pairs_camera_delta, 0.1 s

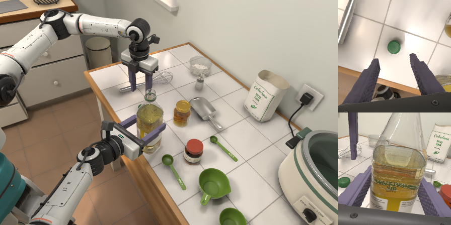R -56 29 782, 58 -39 71, 79 48 -38, 76. L -113 -86 909, -6 67 74, 87 40 -29, 59. Camera 721, 7 -69 -72

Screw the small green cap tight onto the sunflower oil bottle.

R: position x=+1 y=+1 z=-1 rotation rx=+0.0 ry=+0.2 rz=+0.2 grip=-10 | L: position x=+4 y=+2 z=+20 rotation rx=-1.1 ry=-2.2 rz=-1.8
